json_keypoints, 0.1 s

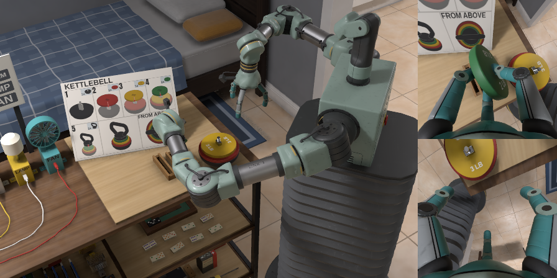R 420 -112 1038, 5 6 -100, 1 -100 -6, 127, tips 0 -72 147, 62 36 147, -62 36 147. L 618 86 1004, 30 -64 -71, -55 -72 42, 1, tips 0 13 145, 3 -5 145, -6 -3 146. Base. Camera -120 1348 2202, 33 -69 -65, -92 -40 -4
{"right": {"points": [413.6, -119.0, 1157.6, 419.3, -38.7, 1042.1, 420.8, -185.6, 1033.8], "thumb": [0.0, -71.8, 146.7], "index": [61.7, 35.6, 146.9], "middle": [-62.0, 35.9, 146.7]}, "left": {"points": [582.2, 162.8, 1088.8, 612.5, 78.6, 1008.3, 624.1, 93.7, 999.5], "thumb": [0.0, 13.1, 145.1], "index": [3.0, -4.9, 145.0], "middle": [-6.0, -2.6, 145.6]}, "base": [0.0, 0.0, 0.000]}

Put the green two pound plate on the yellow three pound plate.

{"right": {"points": [413.6, -118.0, 1159.4, 419.9, -37.7, 1043.9, 420.1, -184.9, 1035.6], "thumb": [0.0, -71.5, 146.5], "index": [62.0, 35.9, 146.8], "middle": [-62.1, 36.0, 147.0]}, "left": {"points": [567.9, 166.0, 1091.5, 580.9, 58.2, 1033.7, 608.1, 92.3, 1001.5], "thumb": [0.0, -13.2, 128.1], "index": [-27.8, 16.5, 113.1], "middle": [26.1, 15.3, 114.0]}, "base": [0.1, 0.0, 0.000]}
